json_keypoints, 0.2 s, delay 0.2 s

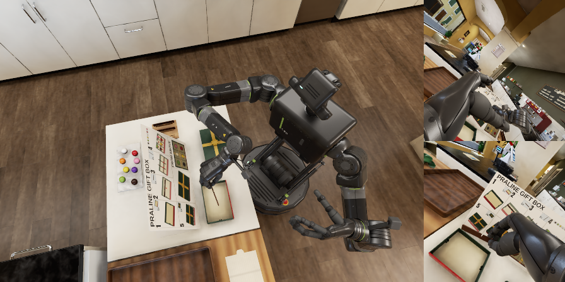R 509 -50 1024, 19 11 -98, 94 -29 15, 0, tips 16 39 124, 24 52 125, 7 52 125, -10 43 56, -22 42 51. L 358 227 1231, 9 -99 6, -96 -10 -25, 96, tips 15 12 123, 21 -106 124, 4 -106 125, -13 -107 122, -28 -104 102. Base. Camera 633 171 1940, -24 -36 -90, -78 62 -4
{"right": {"points": [486.4, -63.4, 1140.7, 499.6, -46.8, 1022.2, 518.5, -52.6, 1025.2], "thumb": [15.7, 39.3, 123.7], "index": [23.8, 52.3, 125.4], "middle": [6.5, 52.2, 124.9], "ring": [-10.0, 43.0, 55.9], "little": [-22.0, 42.1, 51.0]}, "left": {"points": [347.8, 346.2, 1224.7, 302.3, 221.1, 1217.0, 414.1, 232.5, 1245.8], "thumb": [15.0, 12.0, 123.1], "index": [21.1, -105.7, 124.2], "middle": [4.0, -106.2, 125.3], "ring": [-12.6, -106.9, 121.5], "little": [-28.1, -104.4, 102.2]}, "base": [0.0, 0.0, 0.000]}

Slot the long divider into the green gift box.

{"right": {"points": [498.1, -17.8, 1056.4, 504.5, -4.2, 936.9, 522.3, -13.1, 938.5], "thumb": [17.6, 47.4, 121.6], "index": [22.0, 47.3, 123.4], "middle": [5.7, 48.2, 123.7], "ring": [-10.1, 43.2, 55.8], "little": [-21.6, 42.1, 50.9]}, "left": {"points": [347.7, 346.4, 1225.0, 302.2, 221.4, 1217.1, 413.9, 232.7, 1245.9]}}
